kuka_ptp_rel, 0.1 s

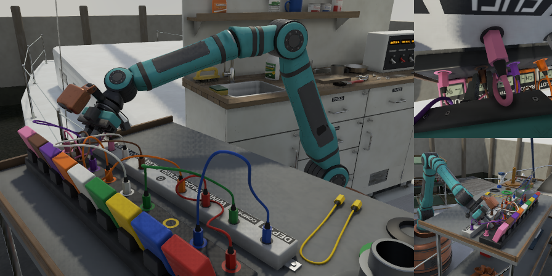R joints 45 19 88 49 43 -70, 783 -563 60, 76 -4 -64, 5 100 0, 17. Camera 1389 130 436, -83 -42 -37, -46 89 0

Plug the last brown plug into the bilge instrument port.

PTP_REL {A1 -0.23, A2 0.40, A3 -0.14, A4 0.09, A5 -0.32, A6 -0.04}
GRIP(0.5)
